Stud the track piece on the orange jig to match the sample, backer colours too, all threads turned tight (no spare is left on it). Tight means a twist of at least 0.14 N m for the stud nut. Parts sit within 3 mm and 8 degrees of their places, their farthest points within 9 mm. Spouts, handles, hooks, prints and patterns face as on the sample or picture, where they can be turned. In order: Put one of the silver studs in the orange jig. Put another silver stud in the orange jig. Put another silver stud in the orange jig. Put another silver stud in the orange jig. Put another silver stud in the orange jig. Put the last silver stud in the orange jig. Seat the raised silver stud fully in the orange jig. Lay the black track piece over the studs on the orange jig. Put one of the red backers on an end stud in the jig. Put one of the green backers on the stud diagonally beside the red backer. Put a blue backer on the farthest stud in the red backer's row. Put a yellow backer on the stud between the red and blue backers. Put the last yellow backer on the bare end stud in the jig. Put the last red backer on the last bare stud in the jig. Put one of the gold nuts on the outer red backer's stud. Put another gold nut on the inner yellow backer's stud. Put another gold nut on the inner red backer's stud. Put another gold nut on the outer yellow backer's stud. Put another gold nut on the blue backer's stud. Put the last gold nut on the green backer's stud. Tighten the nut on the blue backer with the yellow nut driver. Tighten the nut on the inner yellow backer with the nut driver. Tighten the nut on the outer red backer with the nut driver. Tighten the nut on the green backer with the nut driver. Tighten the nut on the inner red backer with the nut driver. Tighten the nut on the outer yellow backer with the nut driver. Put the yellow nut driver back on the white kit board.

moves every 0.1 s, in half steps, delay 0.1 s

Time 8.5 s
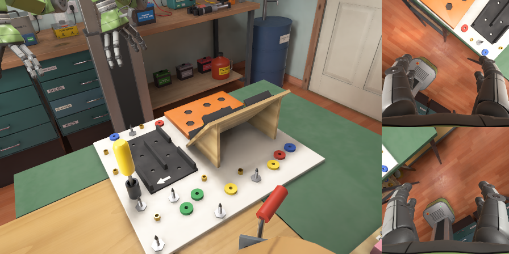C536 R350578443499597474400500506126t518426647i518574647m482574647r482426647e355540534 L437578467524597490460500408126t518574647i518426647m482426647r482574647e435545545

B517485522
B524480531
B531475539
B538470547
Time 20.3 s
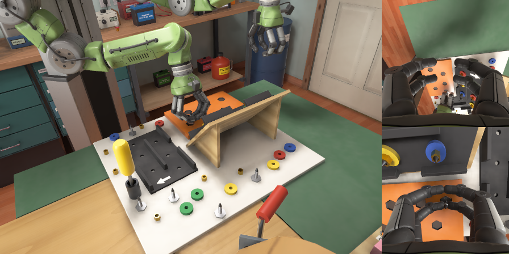C536 R489619421515595473412500453000t518491630i518504630m482510631r482491631e403561432 L551581456501600500538500407030t518523631i518477631m482477631r482523631e489543495

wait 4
R499498498
hold
hold
hold
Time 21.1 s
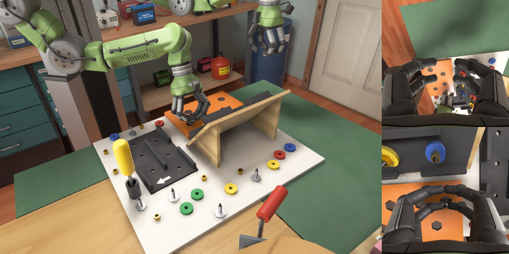C536 R490619421515595473412500453000t518491630i518504630m482510631r482491631e403561432 L551581456501600500538500407030t518523631i518477631m482477631r482523631e489543495

R497502504
R497504504
R497504504
R497504502500498500500
R497506502
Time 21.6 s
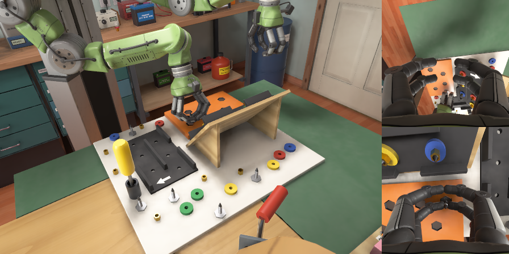C536 R489620421515595473412500453000t518491630i518504630m482510631r482491631e403561432 L551581456501600500538500407030t518523631i518477631m482477631r482523631e489543495

R497508502
R498508501
R498508501
R498508501
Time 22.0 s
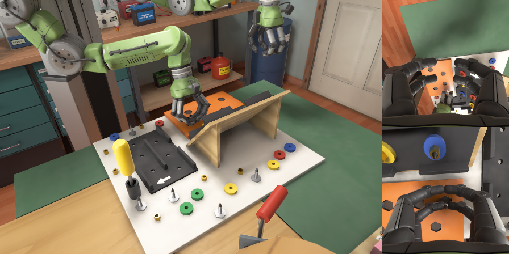C536 R489621422515595473412500452000t518491630i518504630m482510631r482491631e403561432 L551581456501600500538500407030t518523631i518477631m482477631r482523631e489543495

hold
hold
hold
R500500500t500500499i500500499m500497498r500503499
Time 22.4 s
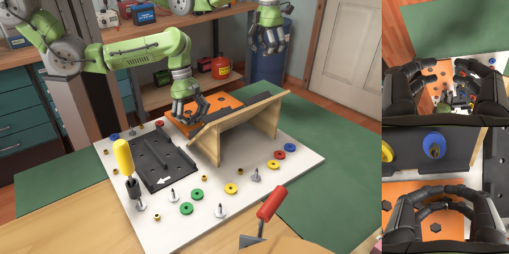C536 R489622422515595473412500452000t518491630i518504630m482510631r482491631e403561432 L551581456501600500538500407030t518523631i518477631m482477631r482523631e489543495

R498498501t500495500i500507500m500503499r500497499
R498496501t500489500i500514500m500509499r500490500
Rt500488501i500516501m500511500r500488500
hold
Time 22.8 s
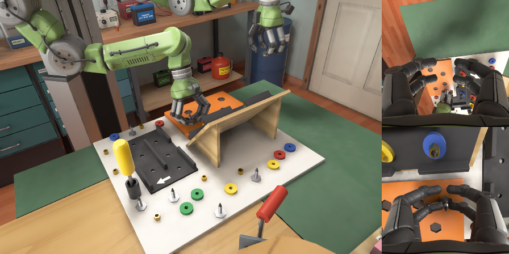C536 R489622422515595473412500452013t518484630i518513630m482514630r482486630e403561432 L551581456501600500538500407030t518523631i518477631m482477631r482523631e489543495

R498496501t500497500i500505500
R498482501
R498468501
R496456500
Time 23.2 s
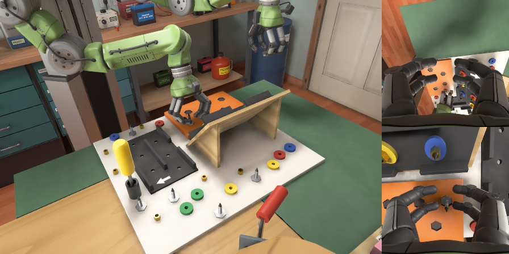C536 R489619422515595473412500452026t518479631i518521630m482521631r482479631e403561432 L551581456501600500538500407030t518523631i518477631m482477631r482523631e489543495

R488452500500502500500
R464466497498506501500
R438486496498512501500
R414500493500516500500
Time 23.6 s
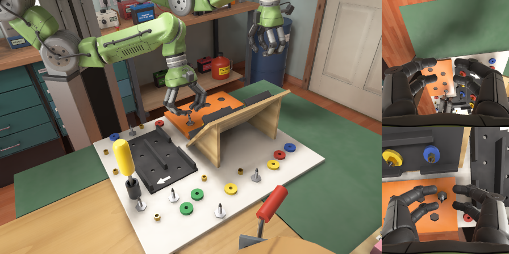C536 R484612421514595472411500455026t518479631i518520630m482521631r482479631e400558431 L551581456501600500538500407030t518523631i518477631m482477631r482523631e489543495

R397504491500518500500
R389504491500518500500
R390506492501520502500
R395508492499520503500
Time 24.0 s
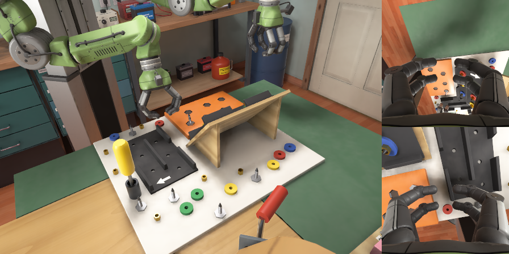C536 R463612419511595471406501467026t518479631i518520630m482521631r482479631e382555429 L551581456501600500538500407030t518523631i518477631m482477631r482523631e489543495

R398508490498518501500
R411510492498516501500
R428512494501512502500
R455518498501508502500
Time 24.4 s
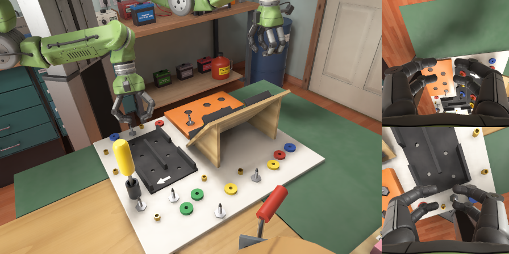C536 R443614417507595470402500479026t518479631i518520630m482521631r482479631e364551426 L551581456501600500538500407030t518523631i518477631m482477631r482523631e489543495

R482522501
R497516502
Re500548496
Re500546496
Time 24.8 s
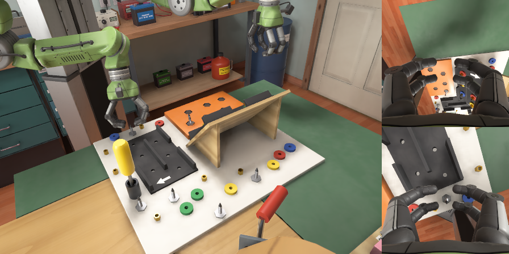C536 R439618417506595470402500481026t518479631i518520630m482521631r482479631e360551425 L551581455501600500538500407030t518523631i518477631m482477631r482523631e489543495

Re500546496
Re500546496
Re500546496
R499500503
hold
R498502501t500504500i500497500m500497500r500503500
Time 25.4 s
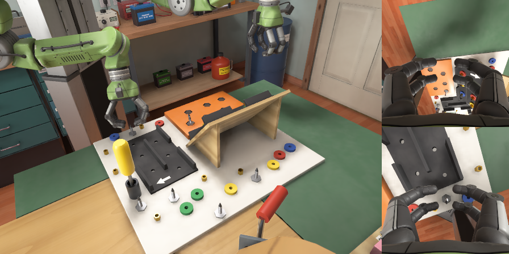C536 R439618417506595470402500481026t518479631i518520630m482521631r482479631e360551425 L551581456501600500538500407030t518523631i518477631m482477631r482523631e489543495

R495510503t500506500i500495500m500495500r500505500
R493522504m500495500r500505500
R495528503t500503500i500495500m500495500r500505500
R497528502t500502500i500495500m500495500r500505500
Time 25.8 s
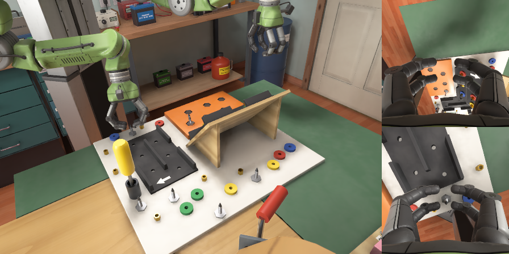C536 R439620417506595470402500481017t518484631i518517630m482517631r482483631e360551424 L551581456501600500538500407030t518523631i518477631m482477631r482523631e489543495

R499522503t500502500i500495500m500495500r500505500
R499514503t500503500i500495500m500495500r500505500
Rt500504500i500495500m500495500r500505500e498524497
R498500501t500504500i500495500m500495500r500505500e495522496
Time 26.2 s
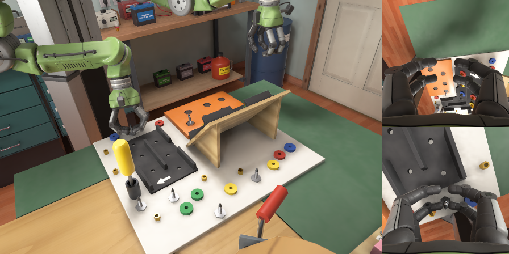C536 R439625417506595470402500481009t518486631i518511630m482512631r482488631e360553424 L551581455501600500538500407030t518523631i518477631m482477631r482523631e489543495

R498500501t500504500i500495500m500499500r500500499e498516497
Rt500504500i500496500m500500499r500500499e501512497
Rt500504500i500497500
Rt500505500
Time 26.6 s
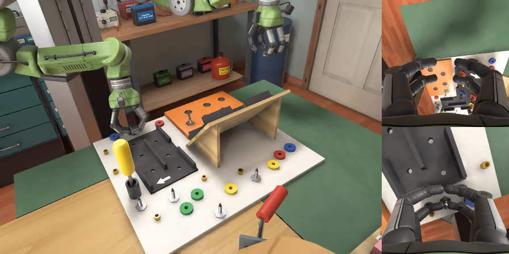C536 R439625417506595470402500481000t518491631i518506631m482510631r482489631e360555424 L551581456501600500538500407030t518523631i518477631m482477631r482523631e489543495

R498496501t500501498i500497498m500496498r500503498
R498486501m500495498
R501472502t500501498i500495497m500494498r500505499
R507464505
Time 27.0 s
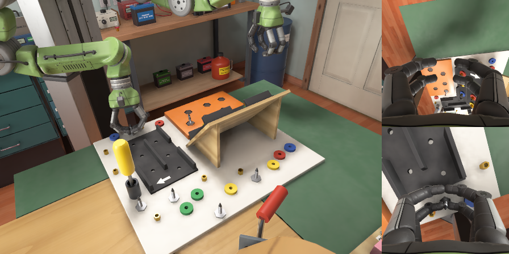C536 R439624417506595470402500481000t518492631i518505631m482510630r482489630e359555424 L551581455501600500538500407030t518523631i518477631m482477631r482523631e489543495

R517462509498498501500
R541474521498494501500r500504498
R566488532500492500500
R584494540500490500500
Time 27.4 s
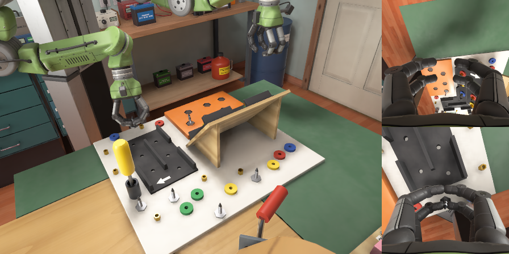C536 R443617419506595469402500479000t518492630i518505630m482509631r482490631e364556422 L551581456501600500538500407030t518523631i518477631m482477631r482523631e489543495

R592492542500490500500
R594494546500488500500
R594496546500488500500
R593496544499488498500
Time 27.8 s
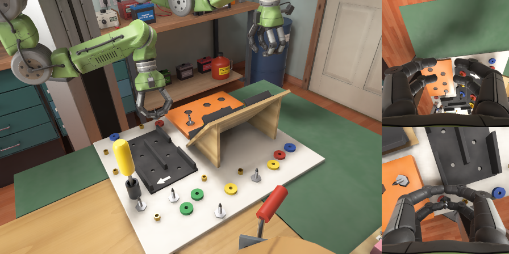C536 R462617427508595470404499472000t518492631i518505630m482509631r482490631e383564424 L551581455501600500538500407030t518523631i518477631m482477631r482523631e489543495

R591496543501488497500
R579498538502490499500i500497499
R565500530502492499500t500501499
R539508520i500497498
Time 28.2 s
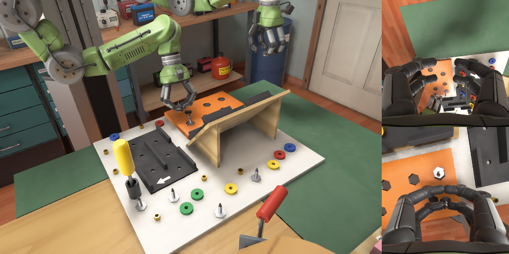C536 R481616436510595470407499464000t518492631i518505630m482509631r482490631e402568430 L551581456501600500537500407030t518523631i518477631m482477631r482523631e489543495

R517516509
R502512503
R498504501
R498500501
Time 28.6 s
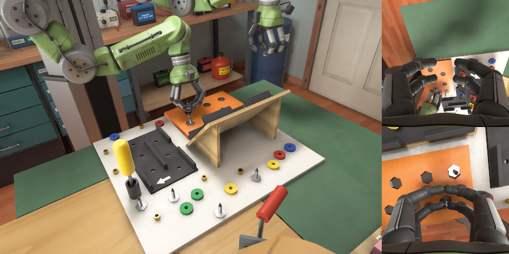C536 R487619439511595471407499462000t518492630i518504630m482509631r482490631e408569431 L551581456501600500537500407030t518523631i518477631m482477631r482523631e489543495

Ri500498499
R498500501500498500500
hold
hold
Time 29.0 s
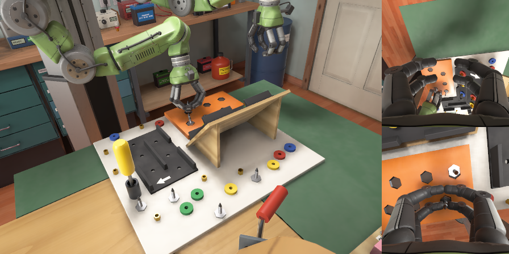C536 R487619439512595471408500462000t518492630i518505630m482509631r482490631e407569431 L551581456501600500538500407030t518523631i518477631m482477631r482523631e489543495

R498502501
R498506501
R498510501
R498510501
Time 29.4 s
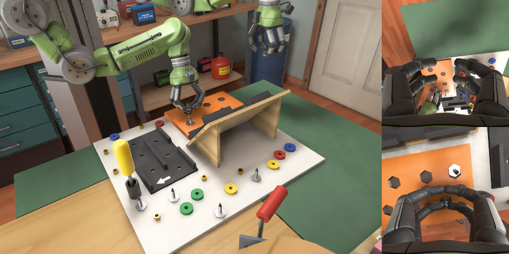C536 R487620439512595471408500461000t518492630i518505630m482509631r482490631e407569431 L551581456501600500538500407030t518523631i518477631m482477631r482523631e489543495

R497510499
R498508501
R498506501
R500504500t500501499
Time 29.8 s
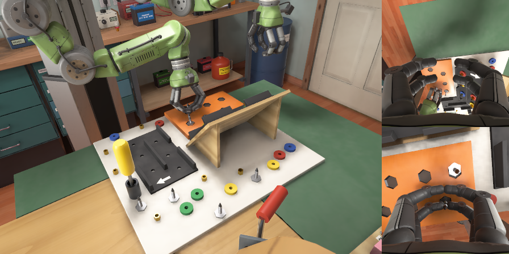C536 R487622439512595471408500461000t518492630i518505630m482509631r482490631e407569431 L551581456501600500538500407030t518523631i518477631m482477631r482523631e489543495

hold
hold
hold
Rt500500499i500500499m500497499r500503499
R500498500t500494500i500507500m500503499r500497499
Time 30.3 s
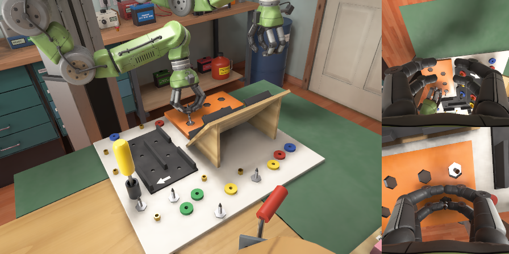C536 R487622439512595471408500461000t518491630i518505630m482509631r482490630e407570431 L551581456501600500538500407030t518523631i518477631m482477631r482523631e489543495

Rt500488500i500515500m500509500r500491500
R498498501t500488501i500516501m500511500r500490500
R498496501r500492501
R498494501t500497500
